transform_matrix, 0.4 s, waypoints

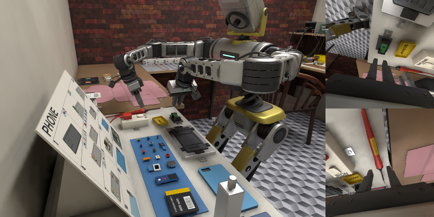R 464 -158 53, -34 3 -94, -10 -100 0, 38. L 340 -33 80, -4 -49 -87, 100 -8 0, 14. Base. Camera 743 719 409, -38 -84 -39, -91 41 0
right matrix: 0.936 -0.099 -0.337 0.464 -0.094 -0.995 0.032 -0.158 -0.339 0.002 -0.941 0.053; gripper: 0.038
left matrix: 0.066 0.997 -0.041 0.340 0.869 -0.078 -0.488 -0.033 -0.490 -0.004 -0.872 0.080; gripper: 0.014
base: 0.000 0.000 0.000

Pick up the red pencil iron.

right matrix: 0.936 -0.099 -0.337 0.464 -0.094 -0.995 0.032 -0.157 -0.338 0.002 -0.941 0.054
left matrix: 0.091 0.995 -0.052 0.338 0.860 -0.105 -0.499 -0.040 -0.501 0.001 -0.865 0.064
